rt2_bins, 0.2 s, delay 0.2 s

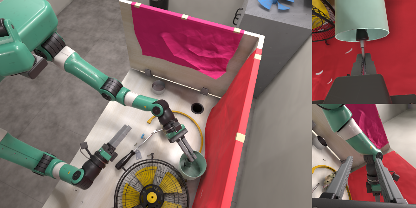R 407 52 984, 26 96 11, 53 -24 81, 48. L 693 67 912, 79 -46 -40, 50 86 0, 5. Base. Camera 641 -186 1714, -20 46 -86, 92 39 0

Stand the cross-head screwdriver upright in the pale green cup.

0 128 128 128 128 128 128 103 128 128 127 129 128 128 255 128 128 128
